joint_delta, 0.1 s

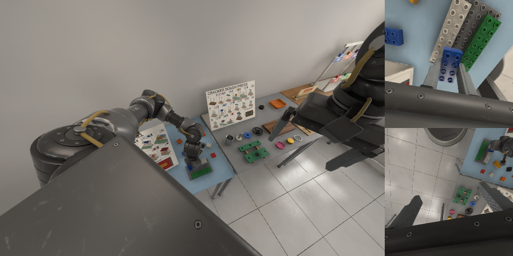R joints 156 2 -128 118 -29 44 -152, 383 -50 550, 0 0 -100, 0 100 0, 110. L joints 61 38 -104 110 -66 -32 -40, 364 249 69, 0 0 -100, -32 -95 0, 30. Torso joints 834. Base. Camera 111 48 806, 50 40 -77, 62 -78 0

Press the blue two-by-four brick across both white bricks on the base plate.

L518487502452509534388486 B500500500
